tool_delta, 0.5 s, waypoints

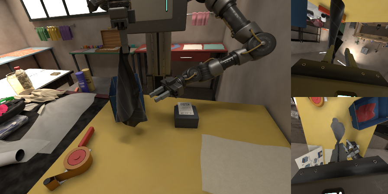R -78 112 486, 0 100 0, -2 0 100, 2. L 13 336 512, -87 22 -45, 46 0 -89, 34. Base. Camera 1366, -4 54 84, 100 8 0

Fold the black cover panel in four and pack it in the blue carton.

R500500500500500469498 L501493500505501501499 B500500500
